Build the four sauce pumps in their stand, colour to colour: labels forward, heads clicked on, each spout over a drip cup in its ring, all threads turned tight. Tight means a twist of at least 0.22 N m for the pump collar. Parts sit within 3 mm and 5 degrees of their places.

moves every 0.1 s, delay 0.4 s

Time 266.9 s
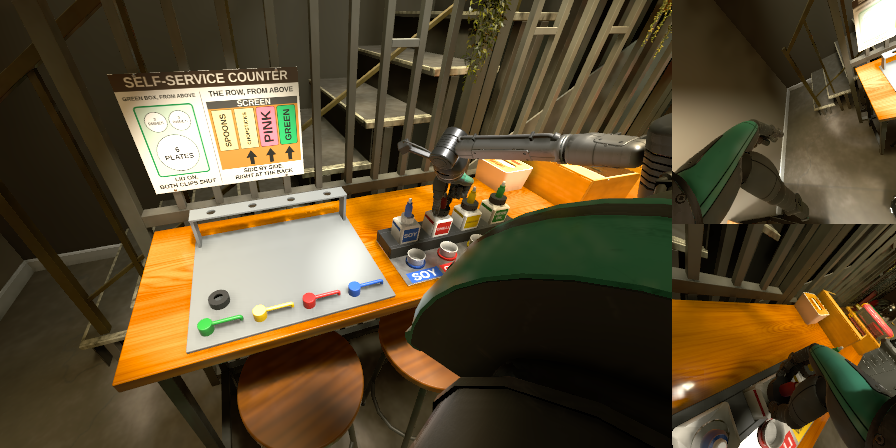C536 R564603411500600501567499574034t515519624i524567625m507570625r490542556l478542551e589530319 L373498219500600500571500430096t515512623i521394624m504394625r487393622l472396602e417502142 E455536

R500499498499450500500t500495500i500507500m500506500r500499502l500499501
R500499499500453501500t500496500i500508500r500499504
R499500500500459501500t500499500l500498505
R500500501500463501500t500502500r500499506l500499504
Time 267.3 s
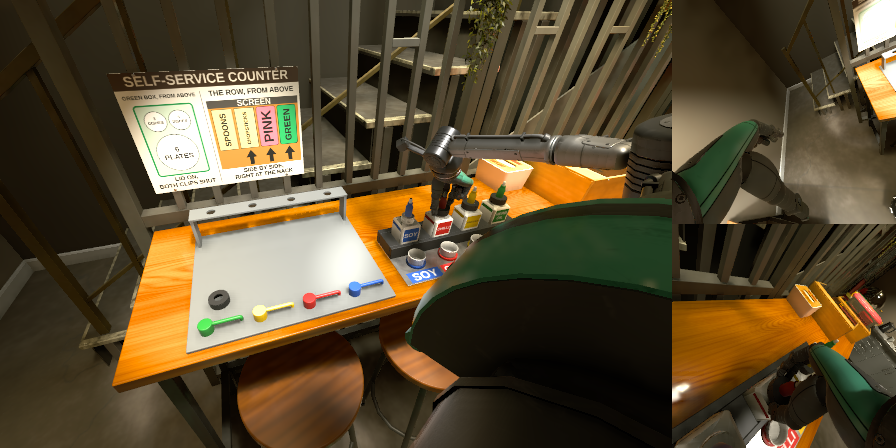C536 R564603411500600500563500577039t515517624i524570626m507572625r490542556l478542551e587532320 L373498219501600500571500430096t515512623i521394624m504394625r487393622l472396602e417502142 E455536

R501499501500466501500
R501498501500467501500r500499505l500500502
R501498500500468501500r500500502e505522499
R500500500500466500500r500500502l500500502e503529501
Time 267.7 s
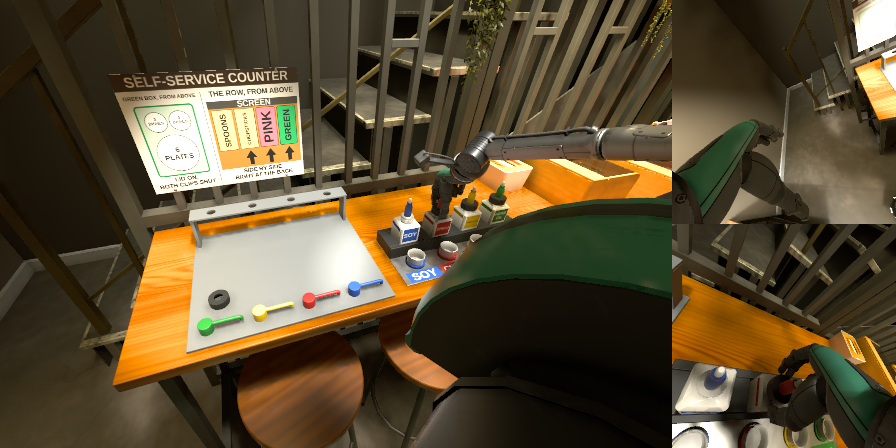C536 R563603411501600500503500600049t515514624i524578626m507578625r490541560l478540554e592524313 L373498219501600500571500430096t515512623i521394624m504394625r487393622l472396602e417502142 E455536

R499500500500461500500
R499500500500458500500t500502500i500497500m500497500l501499502
R499500501500459501500t500505500i500495500m500495500
R499500501500465501500i500494500m500495500
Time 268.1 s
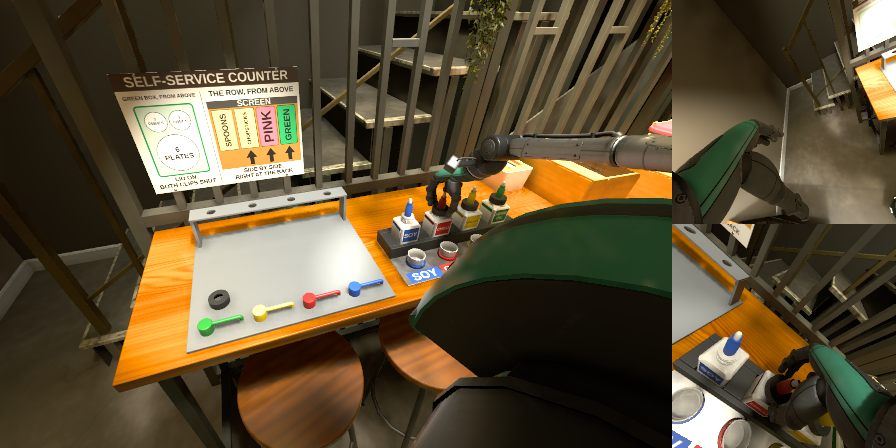C536 R564603411500600500456500590047t515515624i524578626m507578625r490540565l478540557e594529312 L373498219501600500571500430096t515512623i521394624m504394625r487393622l472396602e417502142 E455536

R499499500500490500500t500505500i500494500m500495500
R500500499500518499500t500504500i500494500m500495500
R502500499500534499500t500499500i500499500m500495500
R501499499501539500500t501502499i500498499m500499499
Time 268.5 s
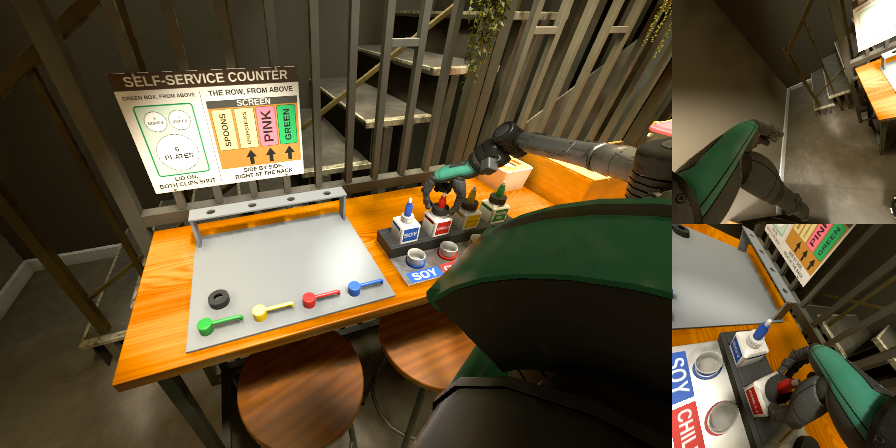C536 R564603411499600500414499551041t515518624i524574626m507574625r490540566l479539559e589537319 L373498219500600500571500430096t515512623i521394624m504394625r487393622l472396602e417502142 E455536

R501499500501539500500t501509499i499496499m499498499r500500498l500501499
R500499500501537500500t502515498i499493499m499495498r500500497l501500497
R499499501501534500500t502516497i499492498m499493498l501500497
R498499501501533500500i499490498m500492498r500500497l501500497e496480501
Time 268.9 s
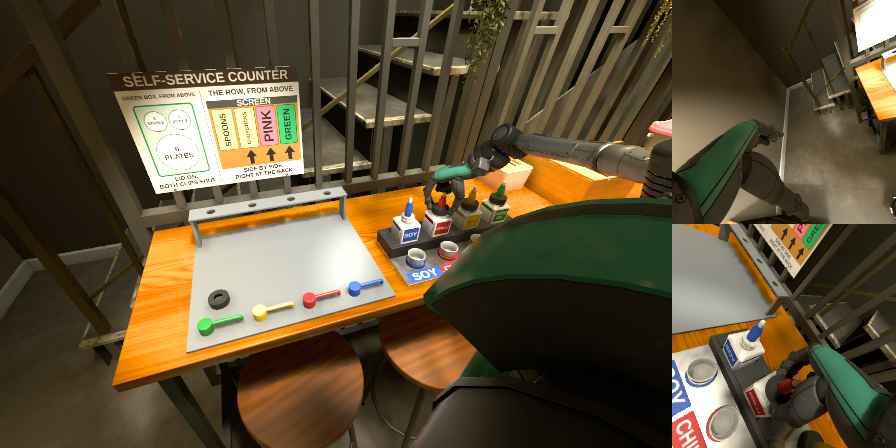C536 R564603411500600500430500571037t514518625i524571626m507570626r490540566l479539559e591536317 L373498219501600500571500430096t515512623i521394624m504394625r487393622l472396602e417502142 E455536

R499499500500535500500t502515497r500500497
R499500500500536500500l500500498
R500500501501538500500r499500497l500500498
R500500501501544500500
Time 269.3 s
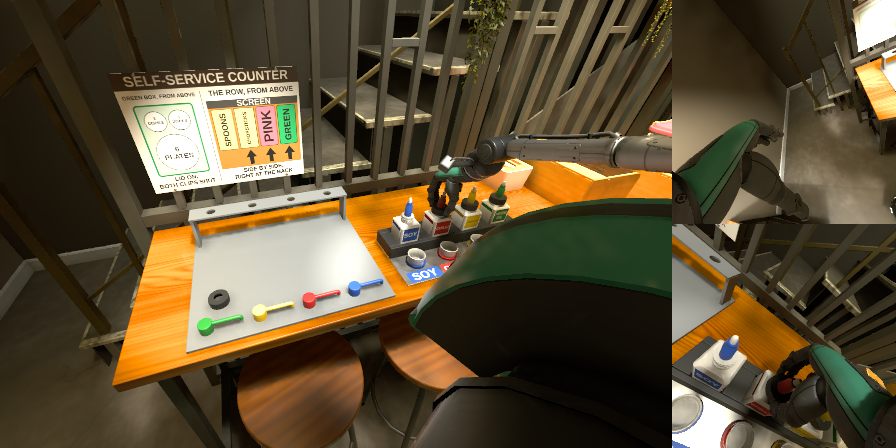C536 R564603411500600500481500598034t514521624i524570625m506570625r491540563l479539556e594526311 L373498219500600500571500430096t515512623i521394624m504394625r487393622l472396602e417502142 E455536

R501499501501551499500t503514497i499492498m500494498r500500498l500500498
R501499501501549499500t501506499i499496499m500497499r501500500l501500500
R501500500500541499500t500499500i500501500m500501500r500500501l500500501
R500500499500517500500
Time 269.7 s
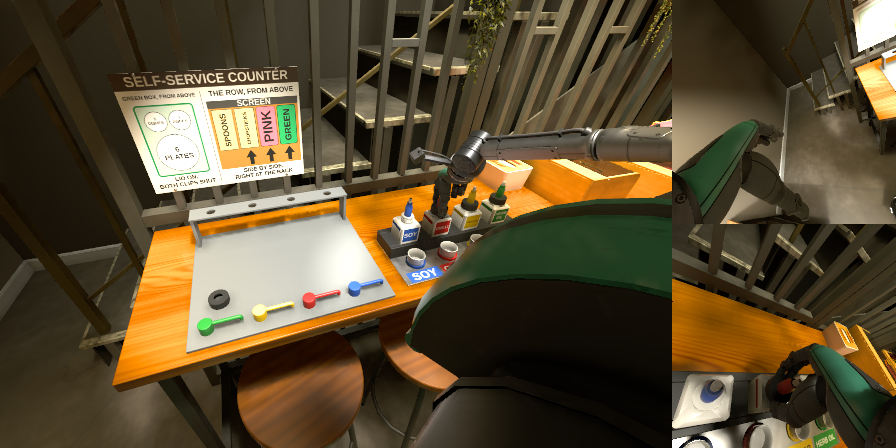C536 R564603411500600500529500596034t514520624i524570626m506570625r490540560l479539554e592525314 L373498219500600500571500430096t515512623i521394624m504394625r487393622l472396602e417502142 E455536

R500500499499488500500t500499500i500502500m500502500r500500501l500500501
R501500499499464500500t501498500i500502500m500502500
R501500499499451500500t500496500i500504500m500504500
R500499499499451500500t501496500i500506500m500506500r500500502l500500502
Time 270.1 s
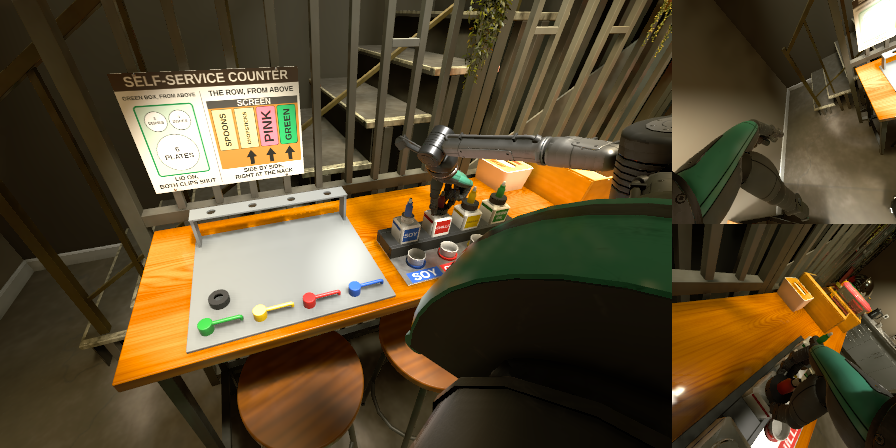C536 R564603411500600501579499561037t513519624i524571626m507571625r491540560l479539554e586533322 L373498219501600500571500430096t515512623i521394624m504394625r487393622l472396602e417502142 E455536

R500499499499458501500t501498500r499501504l500499502
R500500500500463501500t501501500l500500502
R501500501500465501500r500500502l500500502
R501500501500467501500i499500500r500500502
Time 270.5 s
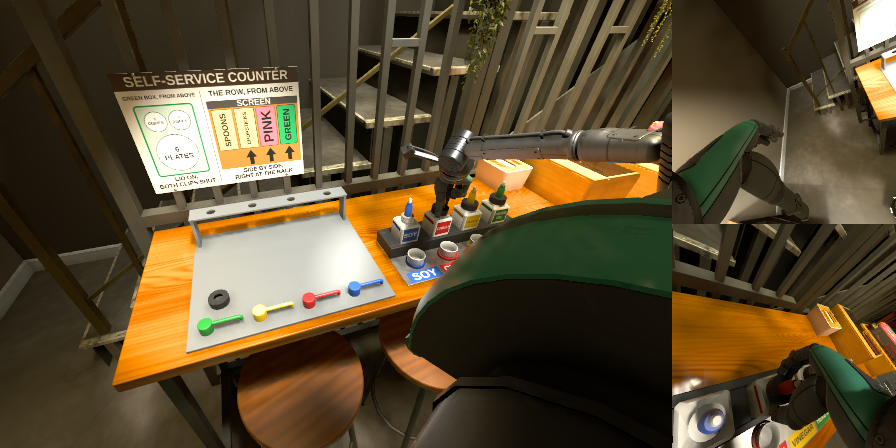C536 R564603411501600500529500596045t514515624i524575626m507575626r491540561l479539555e590525315 L373498219500600500571500430096t515512623i521394624m504394625r487393622l472396602e416502142 E455536

R501499501500468501500l500500502e506520497
R501499500500467500500e505529500
R499500499500463500500
R499501499499459500500l501500501
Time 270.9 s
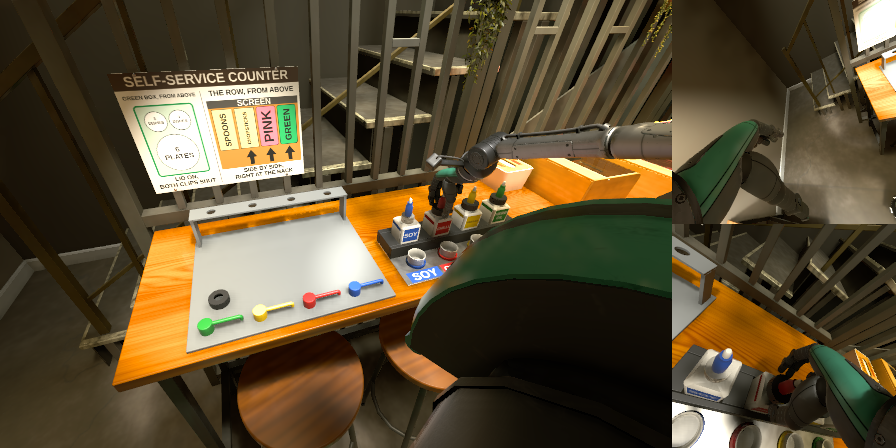C536 R564603411500600500483500598047t515516624i524578626m507578626r490540564l478539557e592523312 L373498219501600500571500430096t515512623i521394624m504394625r487393622l472396602e417502142 E455536

R499500501499458501500t500505500i500494500m500494500
R499499501500461501500
R499499500t500505500i500494500m500494500
R500500500500508499500t500504500i500494500m500494500
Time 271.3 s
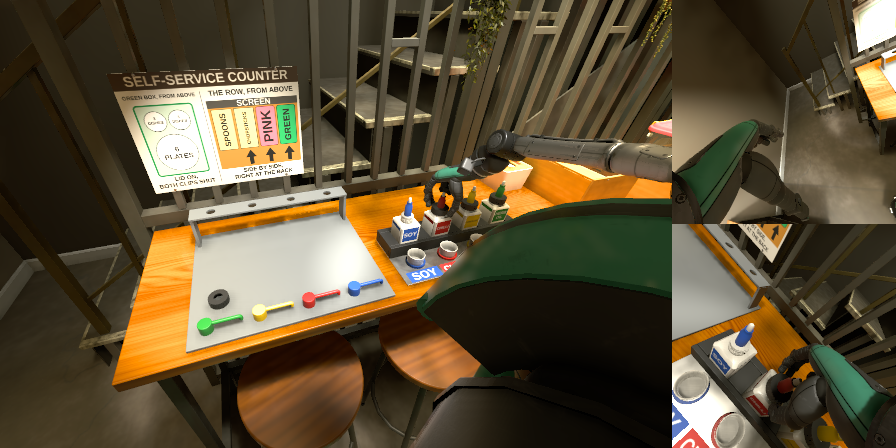C536 R564603411500600500431500572047t515516624i523578626m507578626r490540566l478539559e592535315 L373498219500600500571500430096t515512623i521394624m504394625r487393622l472396602e417502142 E455536

R501500499500529499500t500499500i500494500m500494500
R502500498501538500500t501503499i500498499m500498499
R501500499501540500500t502510498i500498499m500498498r500500499l500500499
R500500501501538500500t502516497i499496498m499495497r500500497l500500497
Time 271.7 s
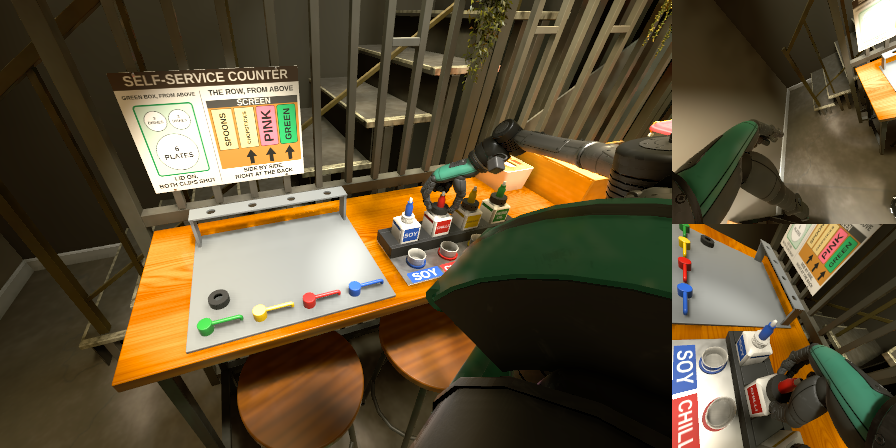C536 R564603411499600500411499546037t515520624i523572626m506572626r490540566l479539560e586538321 L373498219501600500571500430096t515512623i521394624m504394625r487393622l472396602e417502141 E455536

R499500501501535500500t502516498i499494499m499493498l501500497
R499499501500533500500i499493499r500500497
R499499500500533500500m500492498r500500497l501501497
R500500500501535500500t502514497i499492498
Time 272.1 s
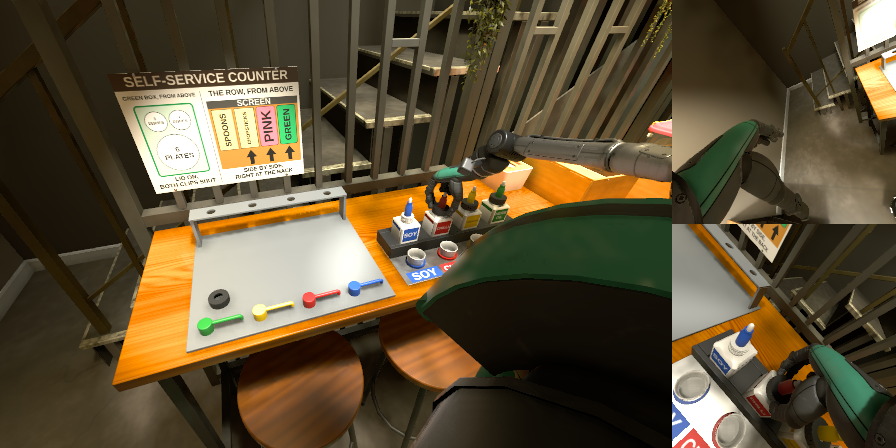C536 R564603411500600500454500589035t515520624i524570625m507572625r490540565l479539558e594531312 L373498219500600500571500430096t515512623i521394624m504394625r487393622l472396602e417502142 E455536

R500500501501537500500r500500497l500500498
R500499501501541500500i499493498r500500497l500500498
R501499501501548499500
R501500501501551499500t501509499i499496500m500496499
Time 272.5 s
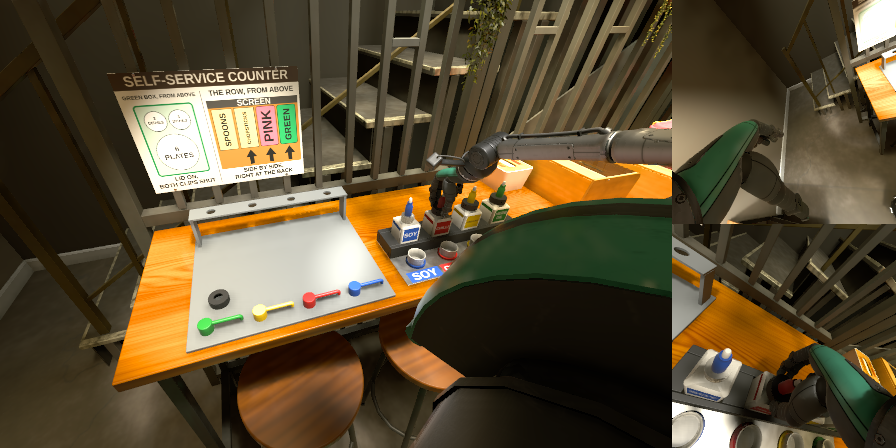C536 R564603411500600500495500600034t515521625i524570626m506571625r490540561l479539555e593525312 L373498219500600500571500430096t515512623i521394624m504394625r487393622l472396602e417502142 E455536

R501500501501546500500t500501500i500499500m500499500r500500501l500500501
R501500500500528500500t500499500i500501500m500501500
R500500500499499499500t501499500m500501500
R500499500499472499500t501499500i500502500m500502500r500500501
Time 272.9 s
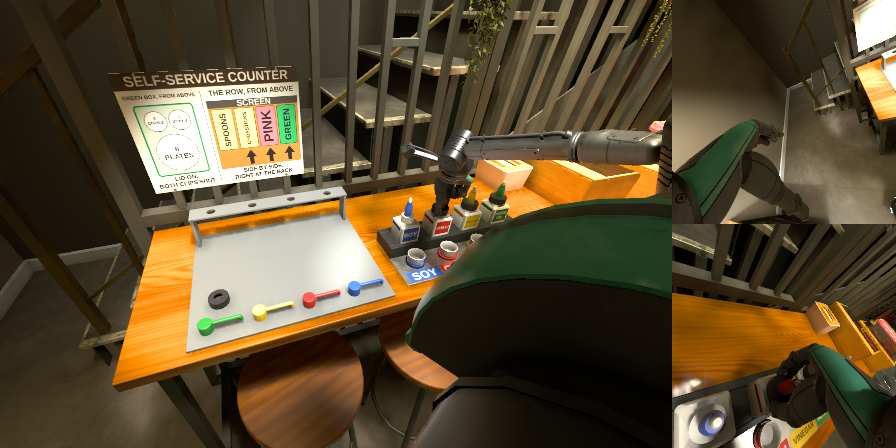C536 R564603411500600501556499583034t515521624i524570625m506571625r490540558l479540553e590528317 L373498219500600500571500430096t515512623i521394624m504394625r487393622l472396602e417502142 E455536

R501499499499455500500t501498500i500503500m500503500
R501500498499450501500t500495500i500506500m500505500r500500502l500500502
R500500498499455501500l501499502
R499500499500461501500t500499500r500500502l501499503
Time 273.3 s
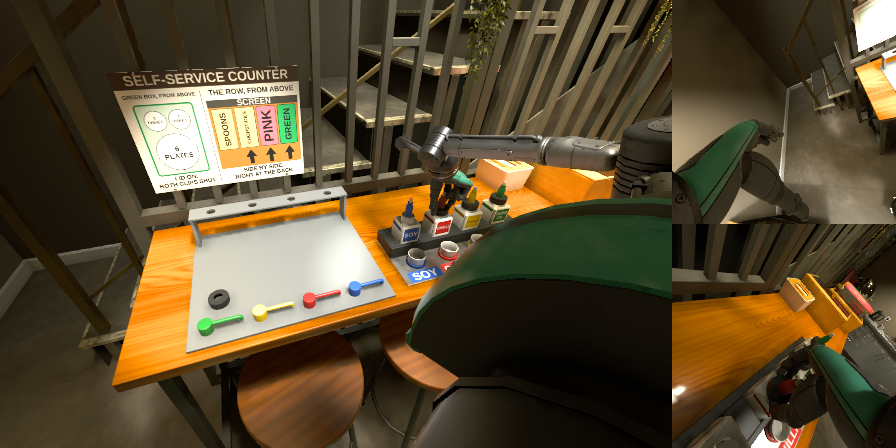C536 R564603411501600500572499569038t514519625i524571626m506573626r490540560l479540554e586533322 L373498219501600500571500430096t515512623i521394624m504394625r487393622l472396602e417502141 E455536

R500500501500464501500r500500502
R501499501500466501500i500501500r500500502l500500502
R501499501500468501500r500500502l500500502
R501499500500468501500r500500502e505524500
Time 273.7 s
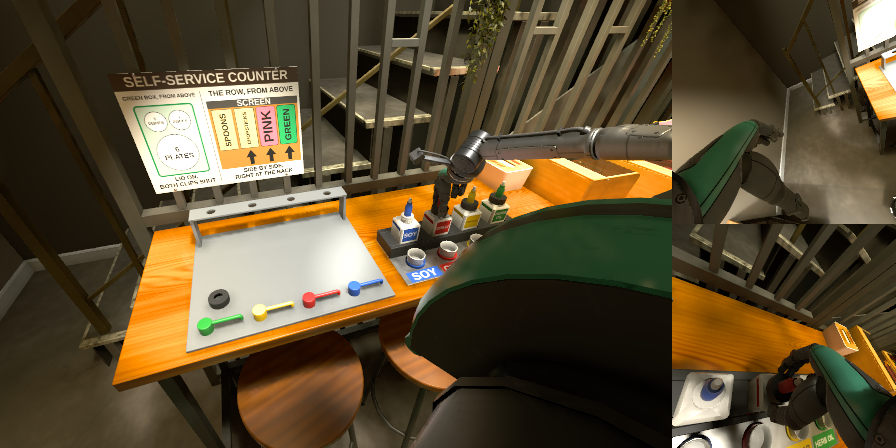C536 R563603411501600500514500599048t515514625i524577626m506578626r491540562l479539556e591525314 L373498219500600500571500430096t515512623i521394624m504394625r487393622l472396602e417502142 E455536

R500500500500464500500e502530504
R499500500500460500500r499500501l500500501
R499500500500458500500t500504500i500496500m500496500
R499500501500460501500t500506500i500495500m500494500
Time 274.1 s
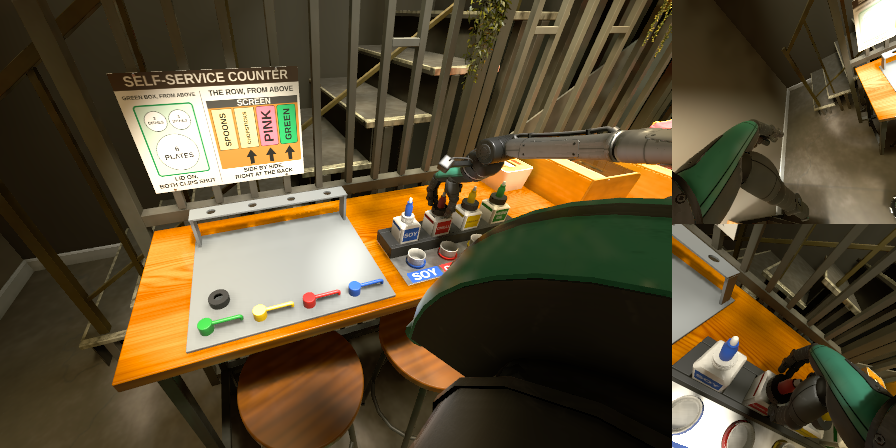C536 R564603411500600500460500592047t515515625i524578626m506578626r491540565l479539558e594529312 L373498219501600500571500430096t515512623i521394624m504394625r487393622l472396602e417502142 E455536

R499499501500466501500i500495500m500494500
R499499500500480500500t500505500i500494500m500494500
Rt500499500i500494500m500499500
Rt500501500i500499500m500498499
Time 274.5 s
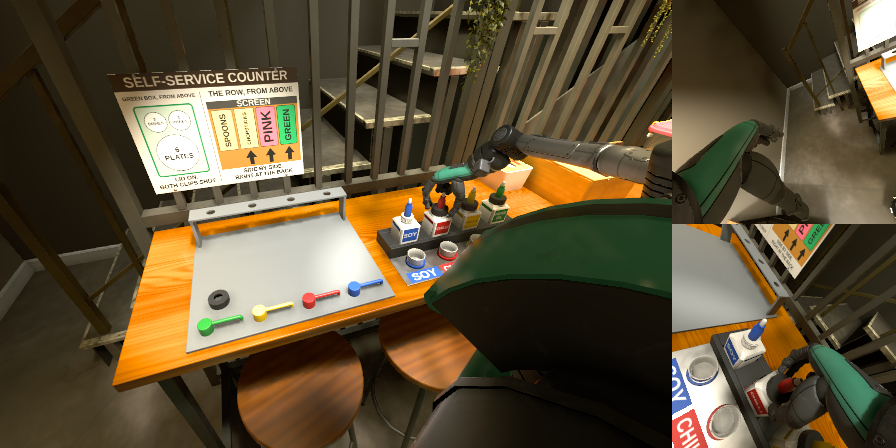C536 R564603411500600500420500559043t515517625i524576626m506576626r490540566l479539559e591536317 L373498219500600500571500430096t515512623i521394624m504394625r487393622l472396602e416502142 E455536

R501500499500500500500t500508498i499498499m500496498
Rt500515497i499497499m500494498r500500497l501501498
Rt500513498
Rt500511498i500495499r500500497l501500497
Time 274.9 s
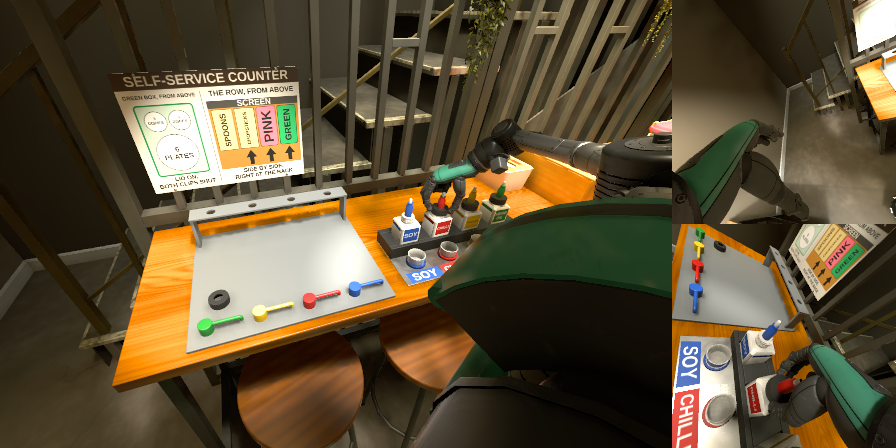C536 R563603411499600500407499538037t515518625i524570626m506571626r490540566l479539559e584539324 L373498219501600500571500430096t515512623i521394624m504394625r487393622l472396602e417502142 E455536

R500499500m500494498r500500497l501500497
Rt500511498
R500498499t500512498i499495499r500500497l500500498
Rr500501497l500500498
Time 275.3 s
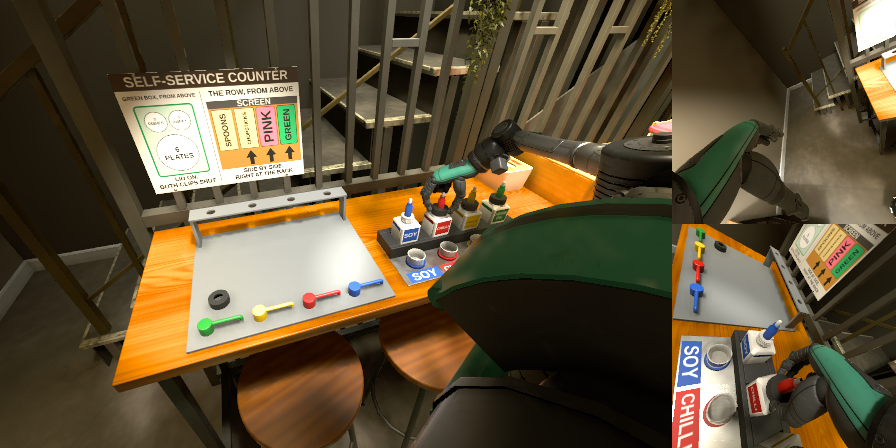C536 R564603411499600500407499538035t515521624i524571625m506571625r490540563l479539557e584539324 L373498219501600500571500430096t515512623i521394624m504394625r487393622l472396602e417502142 E455536

Rm500493498l500500498
Ri499494499r500501498l500501498
Rt500513497r500501498
R500500500500509500500l500501499
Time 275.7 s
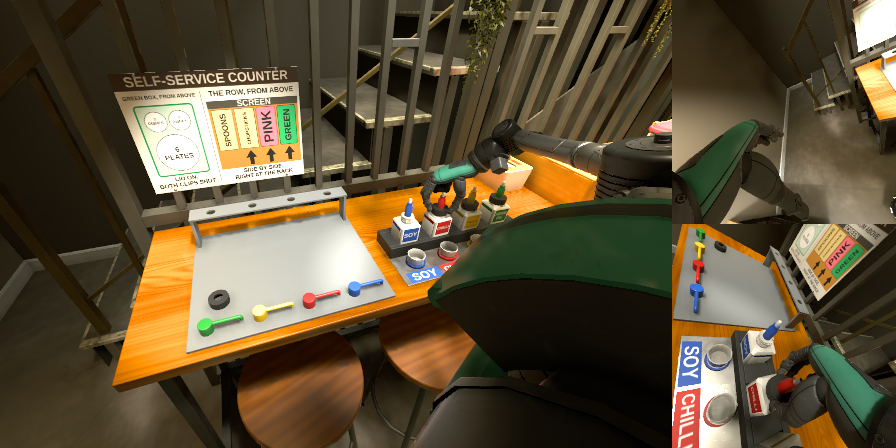C536 R564603411499600500407499538035t515521624i524571625m506571625r490540560l479539554e584539324 L373498219501600500571500430096t515512623i521394624m504394625r487393622l472396602e417502142 E455536

R500500500500523499500r500501499l500501499
R500499500500534499500t501514498r500501499l500501499
R500499499501538500500t502515497i499493499m500492498l500501499
R500499499501539500500r499501499
R500499500501538500500
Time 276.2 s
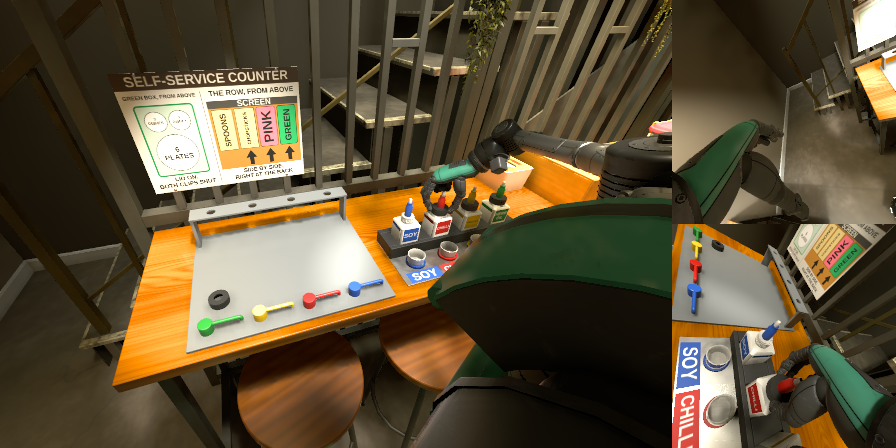C536 R564603411499600500410499543035t515521624i524571625m506571625r490541557l478540552e586539322 L373498219501600500571500430096t515512623i521394624m504394625r487393622l472396602e417502142 E455536

R500499501500535500500i499493498
R499499500500533500500
R499500500500534500500
R500500500501536500500
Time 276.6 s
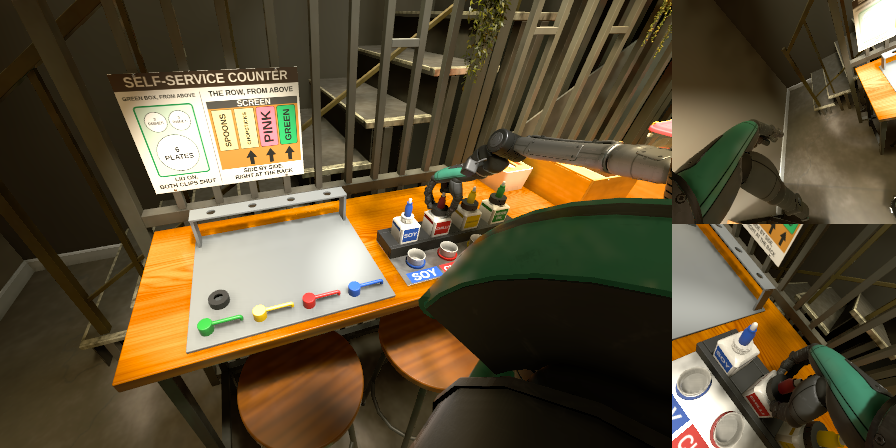C536 R564603411500600500444500583034t514521624i524571626m507571626r490542556l478542551e593533313 L373498219500600500571500430096t515512623i521394624m504394625r487393622l472396602e417502142 E455536

R500499500501537500500
R500499501501541500500
R500500501500549500500
R501500501500551500500t502508499i499496500m500495499
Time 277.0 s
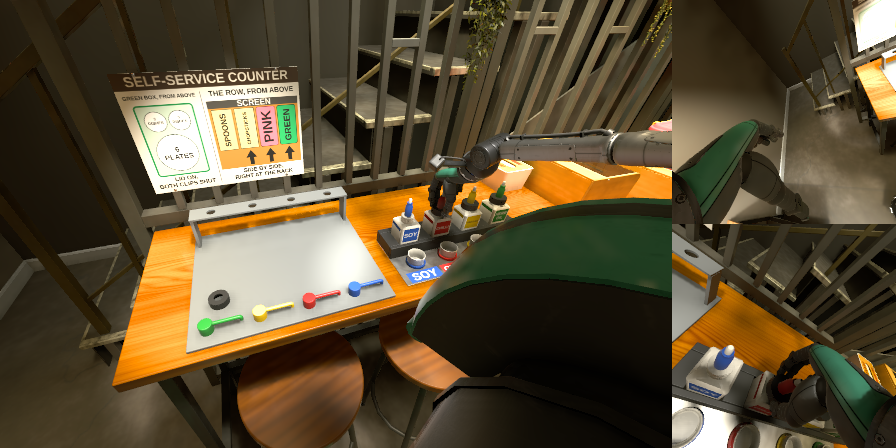C536 R563603411500600500490500600034t514521624i524570625m507571626r489543556l478542551e593526311 L373498219500600500571500430096t515512623i521394624m504394625r487393622l472396602e417502142 E455536

R501500500500545499500t500501500i500499500m500499500
R500500499500526499500t500499500i500501500m500501500
R500500499499496500500t500499500i500502500m500502500
R501499500499470500500t501499500i500502500m500502500
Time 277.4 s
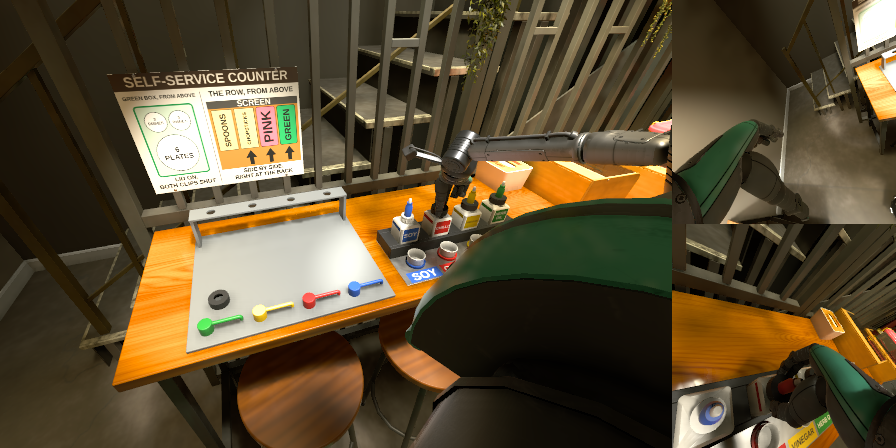C536 R563603411500600501549499587034t514521624i524570625m507571626r489543556l478542551e590528317 L373498219500600500571500430096t515512623i521394624m504394625r487393622l472396602e417502142 E455536

R501499499499454500500t500498500i500503500m500503500
R500499498499451500500t500495500i500505500m500505500r500498502l500499501
R500500498499456501500t500497500r500498506l501498505
R500501500499461501500r500500505l501499504
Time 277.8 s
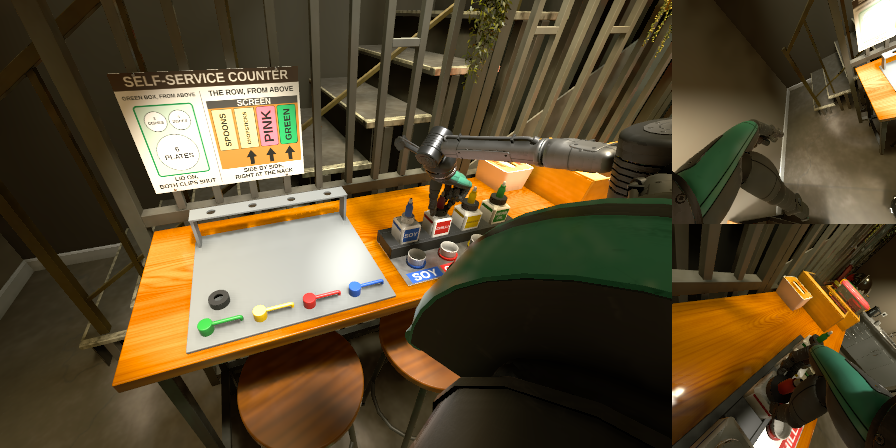C536 R564604411500600501571499570039t514519625i524572626m507573626r489543556l478542551e588531319 L373498219501600500571500430096t515512623i521394624m504394625r487393622l472396602e417502141 E455536

R500500501500464501500r500500503l501498504
R501499501500466501500r500500502l501498503
R502499500500468500500r500500502l501499503
R501500500500468500500m500500499r500500502e505526499
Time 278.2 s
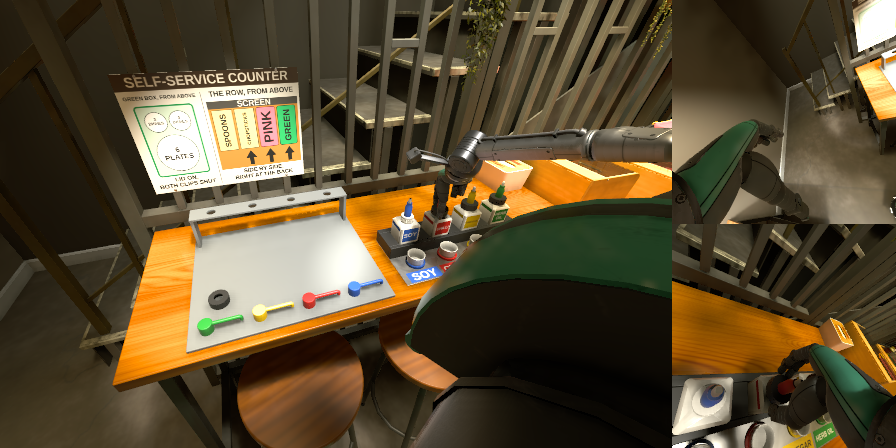C536 R563603411500600500519500598047t514515625i524577626m507578626r490541558l478540553e591525314 L373498219500600500571500430096t515512623i521394624m504394625r487393622l472396602e416502142 E455536

R500500500500465501500t501501500r500500502
R499500500499461501500r500500502l500500501
R499500500500459500500t500504500i500496500m500496500r500499502l500500501
R498500501500460500500t500505500i500494500m500495500
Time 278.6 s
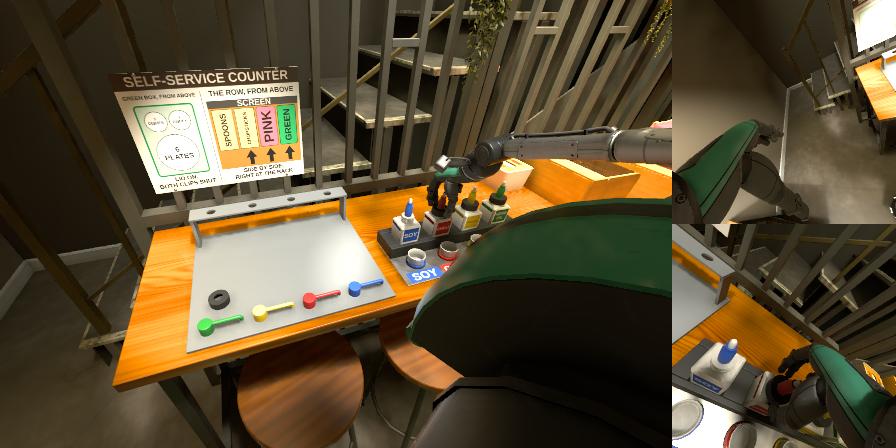C536 R564603411500600500469500595048t514515625i524577626m507578626r490541562l479538557e593526312 L373498219501600500571500430096t515512623i521394624m504394625r487393622l472396602e417502142 E455536

R499499500500469500500t500505500i500494500
R499499500500496500500t500505500i500494500m500495500
R501500500500523500500t500499500i500494500m500495500
R502500499500536499500i500499499m500495500
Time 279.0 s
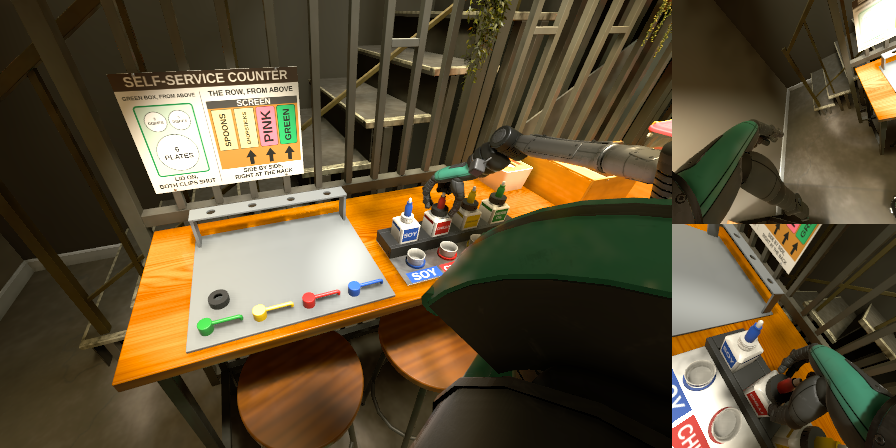C536 R564603411500600500424500565045t515516625i524577626m507577625r490541565l479539559e591536317 L373498219500600500571500430096t515512623i521394624m504394625r487393622l472396602e416502142 E455536

R501500499501539499500t501507499i499497499m500500499
R500500500501539500500t502514498i499497499m500499499r500501498l500501498
R500500500501536500500t502518496i499493498m499496498r500500497l501500497
R499499501501534500500t502515497m499493498l501501497
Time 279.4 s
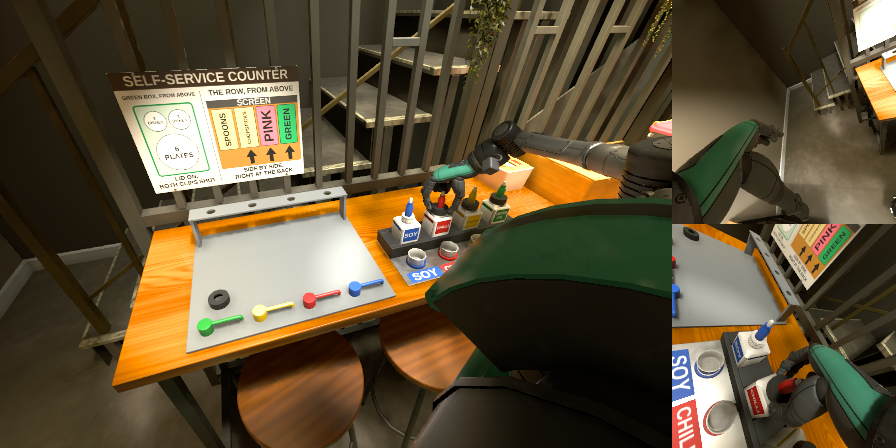C536 R564603411500600500418500557037t515519625i524570626m507572625r490540566l479539559e589537318 L373498219501600500571500430096t515512623i521394624m504394625r487393622l472396602e417502141 E455536

R499500501501533500500i499491498m499492498r500500497l501501497
R499500500501535500500r500500497
R500499500500537500500l500500498
R501499501501538500500r500501497l500500498
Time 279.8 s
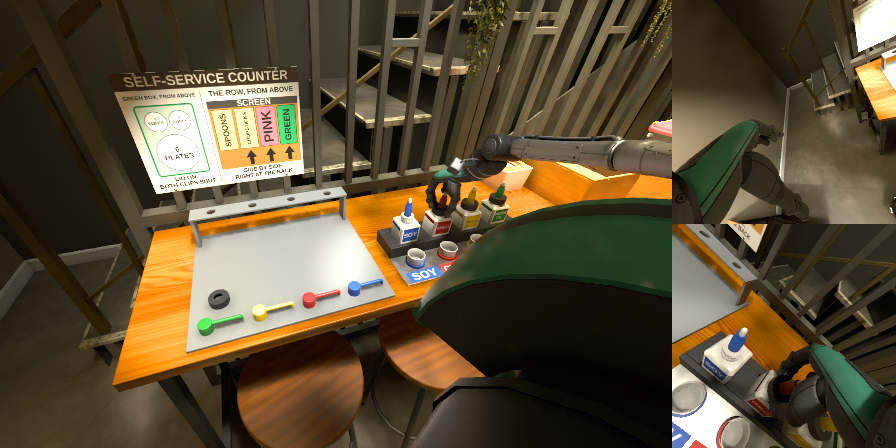C536 R564603411500600500461500592034t515522624i524569625m507573625r490540564l479539557e594530312 L373498219500600500571500430096t515512623i521394624m504394625r487393622l472396602e417502142 E455536

R501499501501545500500
R500500501501551500500t501512498i499494499m500494499r500500498l500500498
R500500501501548500500t500504499i500498499m500498499r500499500l501500500
R500500500500538499500t500499500i500501500m500501500r500499502l500500501
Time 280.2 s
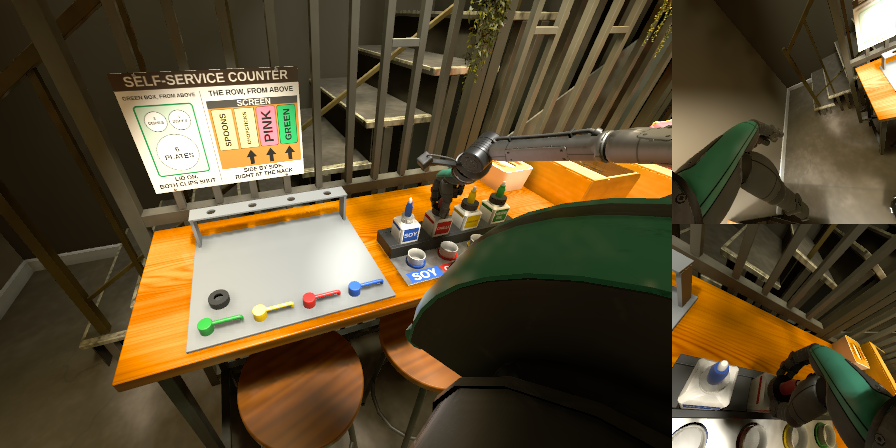C536 R563603411500600500511500599034t515522624i524569625m506572625r490540561l479540554e592525313 L373498219500600500571500430096t515512623i521394624m504394625r487393622l472396602e417502142 E455536

R500499500500511499500i500501500m500501500
R500499500500482500500t501499500i500502500m500502500
R501499499499460500500t501498500i500502500m500502500
R501499498499450500500t500495500i500506500m500505500l500500501
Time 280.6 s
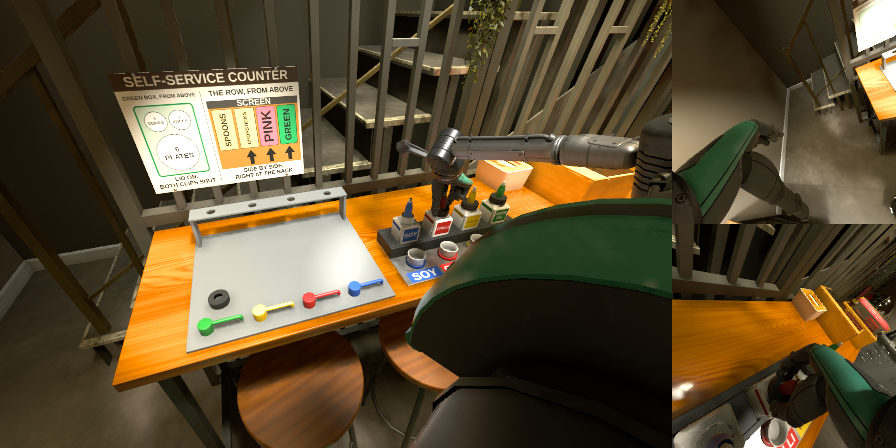C536 R564604411500600501570499571034t514521624i524569625m506572625r490540558l479540552e587532321 L373498219500600500571500430096t515512623i521394624m504394625r487393622l472396602e417502142 E455536

R501500498499452501500t500496500i500506500m500503500r500500502l501499502
R500500499499459501500t500498500r500501504l501498503
R499500501499463501500
R500500501500465501500r500501503l500500502
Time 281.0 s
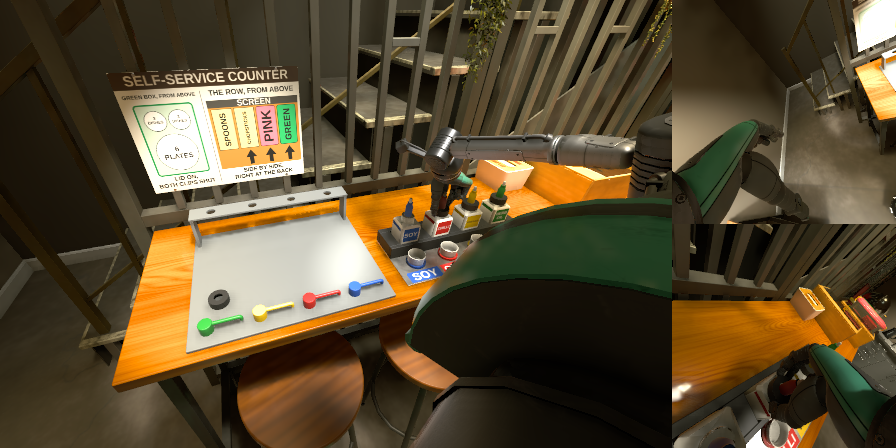C536 R563603411501600500551499586040t515518624i524572625m506575625r490540560l478540554e590527316 L373498219501600500571500430096t515512623i521394624m504394625r487393622l472396602e417502142 E455536

R501499501501467501500r500500502
R502499500500468501500l500500501e505520499
R501499500500466500500l500500502e504529501
R499500500500462500500r500500501
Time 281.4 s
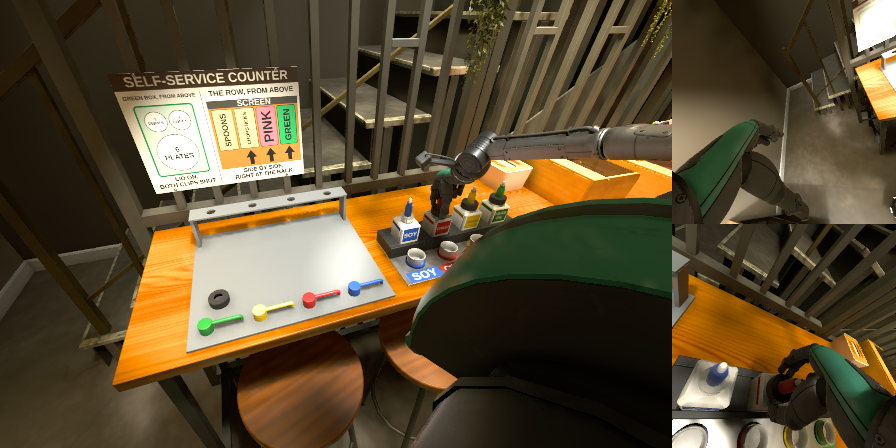C536 R563604411500600500493501600047t515515624i524577625m506577625r490541564l479538557e592524312 L373498219501600500571500430096t515512623i521394624m504394625r487393622l472396602e417502142 E455536

R499501500500460500500t500501500m500499500
R499500500500460501500t500505500i500495500m500495500
R498499500500462501500
R499499500500473500500t500505500i500495500m500495500
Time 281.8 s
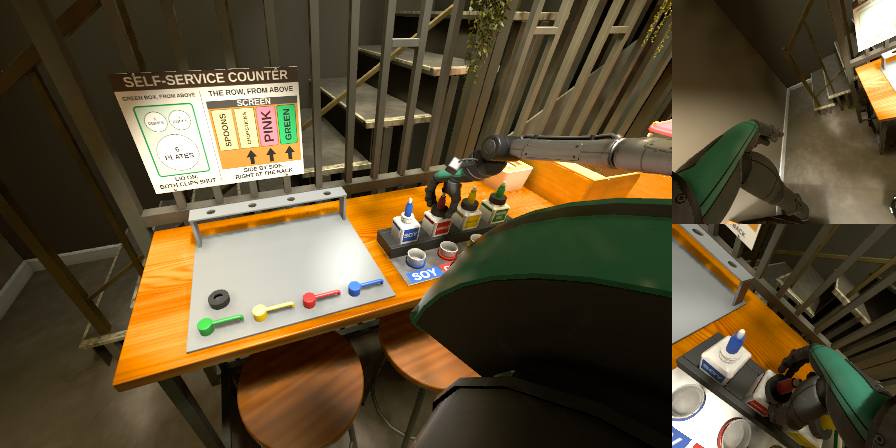C536 R564603411500600500447500585047t515515624i524577625m506577625r490541565l479538559e593534313 L373498219501600500571500430096t515512623i521394624m504394625r487393622l472396602e417502142 E455536

R500499500500487500500t500504500i500495500m500495500
Rt500499500i500495500m500499500
Rt500501500i499500500m500499500
Rt500507499i499499500m500497499r500500499
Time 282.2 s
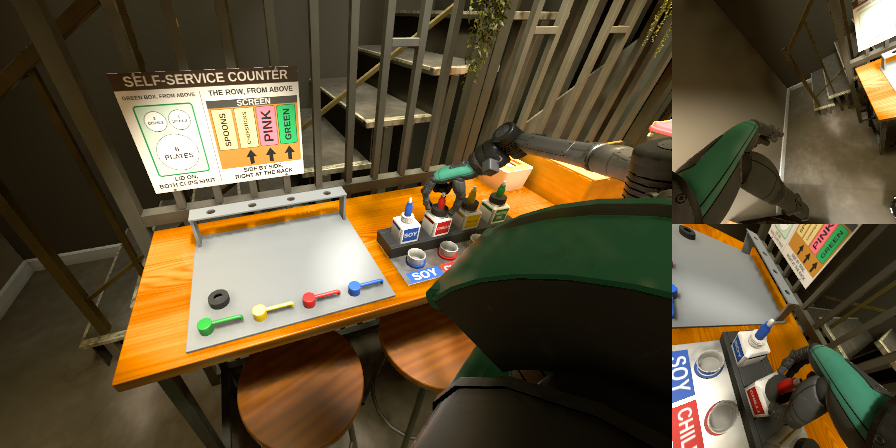C536 R564603411499600500412499548040t515518624i524574625m506574625r490541566l478539559e587538321 L373498219500600500571500430096t515512623i521394624m504394625r487393622l472396602e417502142 E455536

R500500500500506499500t501516497i499496499m500494498r500500497l501501498
R500500500500518499500t501523495i499490498m500490497
R500500500500529500500t501525494i499488497m500488496r500500497l501501497
R501500500500538500500t502525493i499487497m500486496r500500497
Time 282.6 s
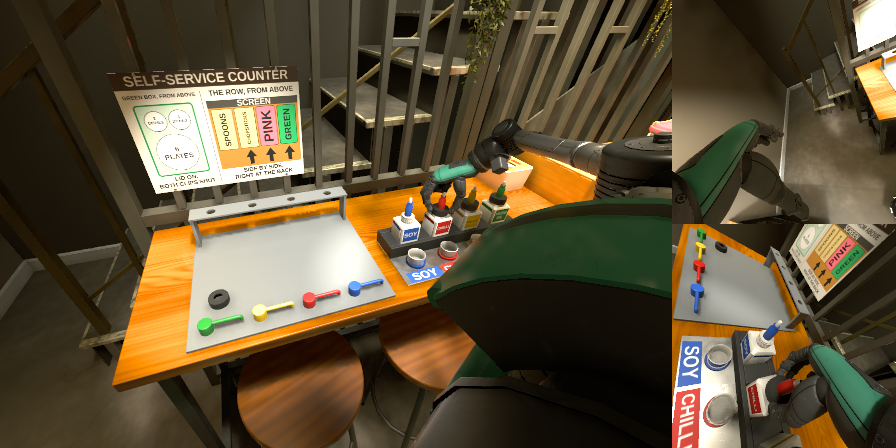C536 R563603411499600500407499537038t515518625i524570625m506571626r490541566l478539559e584539324 L373498219501600500571500430096t515512623i521394624m504394625r487393622l472396602e417502142 E455536

R501500500501540499500i498487497r500500497l500500498
R500500500501534500500r500500497l500500498
R499499500501527500500t504525493m499486495r500500497l500500498e505489492
R500499501500525500500t507528491i498487496m499484494l500501498
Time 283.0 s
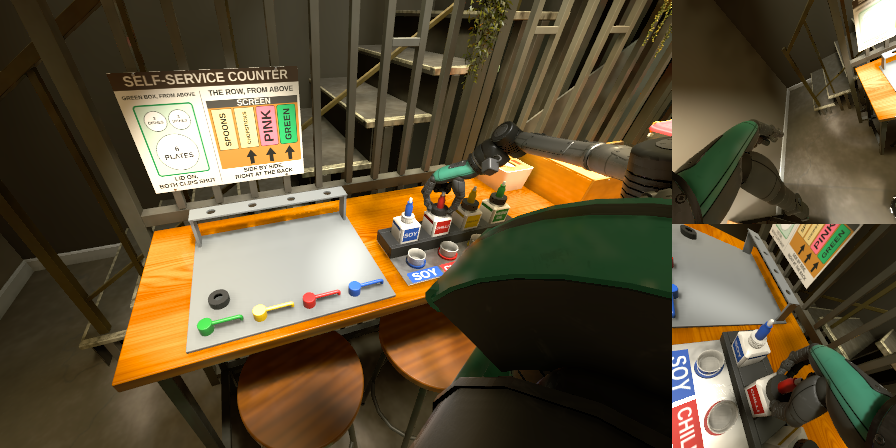C536 R564603411500600500423500564034t515522624i524570625m506571625r490541563l479540557e592535316 L373498219501600500571500430096t515512623i521394624m504394625r487393622l472396602e417502142 E455536

R501499501500524501500t509532490i497486496m499482494r500501497l500501498
R501499501501524500500t512535488i497485496m499481493l500501498
R501499500500523500500t514535488l500501498
R501500500500492500500t516535488r499501499
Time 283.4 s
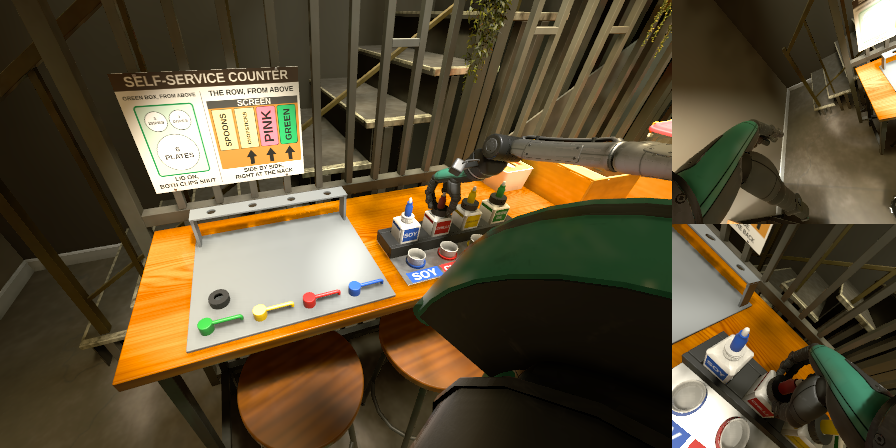C536 R564603411500600501457499590033t511522624i524569625m507571626r490541560l479540554e594531311 L373498219501600500571500430096t515512623i521394624m504394625r487393622l472396602e417502142 E455536

R501500500t518535488i497485495m497480492
hold
hold
hold
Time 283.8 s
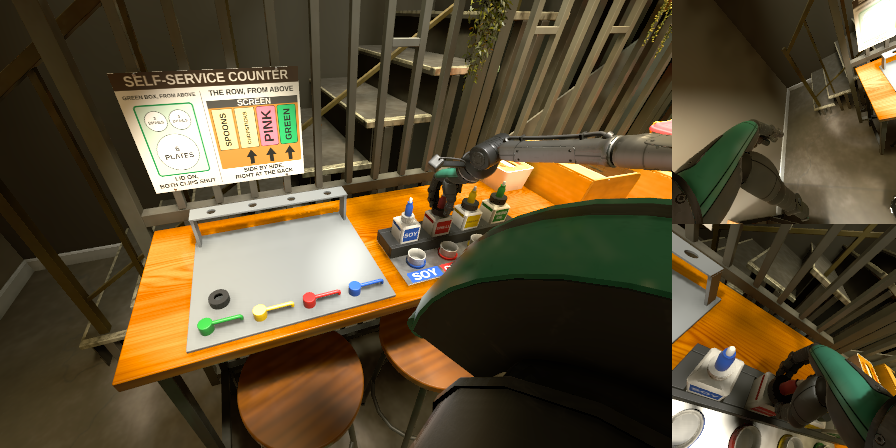C536 R563603411500600501488499599032t506522624i525568625m508571626r490541557l478541552e594527311 L373498219501600500571500430096t515512623i521394624m504394625r487393622l472396602e417502142 E455536

Rt508520496i498491498m500490497
Rt501502500i500499500m500499500
Rt500499500i500501500m500501500
Rt500499500i500502500m500502500
